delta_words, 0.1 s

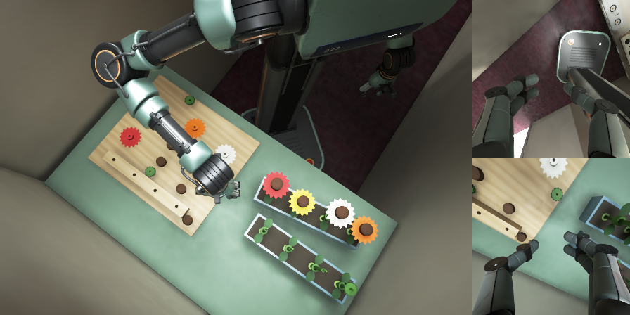R -42 974 152, 2 100 -1, 100 -1 4, 39, tips 0 -28 145, 12 27 146, -12 27 147. L 505 1156 556, 3 100 1, -96 3 -26, 39, tips 0 29 145, 12 -28 147, -12 -28 147. Base. Camera 1168, 1 97 25, 100 -1 0

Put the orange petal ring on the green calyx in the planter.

R away 1 tipaway 0 open 1t500500500i500499500m500500500 L away 1 tipaway 0 open 1t500501501i500500500m500500500 B493505452
